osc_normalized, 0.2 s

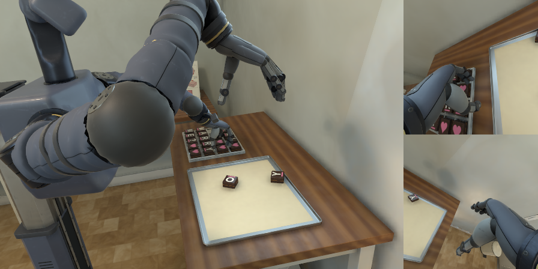R 489 -141 408, 0 0 -100, 100 0 0, 96, tips 15 -12 123, 21 106 124, 4 106 125, -13 107 122, -28 104 102. L 458 312 70, 0 0 -100, -85 -53 0, 53, tips 15 -12 124, 24 -80 125, 6 -80 125, -10 -41 66, -21 -40 59. Camera 374 -742 601, 1 91 -41, 99 -5 -10

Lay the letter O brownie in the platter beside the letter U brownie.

[0.000, 0.000, 0.000, 0.000, 0.000, 0.000, -1.00, 0.000, 0.000, 0.000, 0.000, 0.000, 0.000, 0.000, 0.000, 0.000, 0.000, 0.000, 0.000, 0.000, 0.000, 0.000, 0.015, -0.349, -0.007, 0.002, -0.001, -0.518, -0.09, 0.000, 0.000, 0.000, 0.000, 0.000, 0.000, 0.000, 0.000, 0.000, 0.000, 0.000, 0.000, -0.003, 0.005, 0.006]
